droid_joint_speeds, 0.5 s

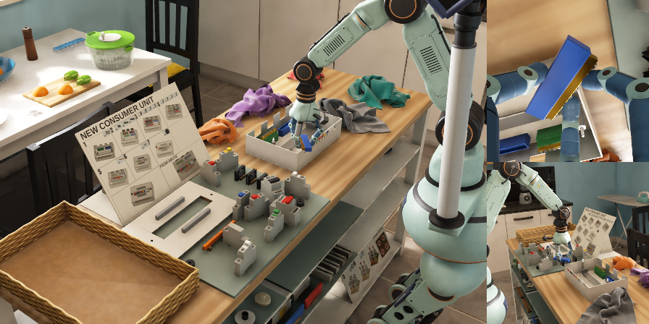R joints -11 20 113 3 41 -33, 427 93 123, 0 5 -100, 75 66 3, 31, tips 0 -29 147, 16 13 144, -16 13 144. Torso joints 301. Base. Camera -359 1491 1074, 50 -68 -54, -81 -59 0

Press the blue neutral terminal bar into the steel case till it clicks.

[0.01, 0.06, 0.45, -0.36, -0.47, -0.61, 0.88, 0.000, 0.000, 0.000, 0.000, 0.000, 0.000, 0.000, 0.000, 0.000, 0.000, 0.000, 0.000, 0.000]
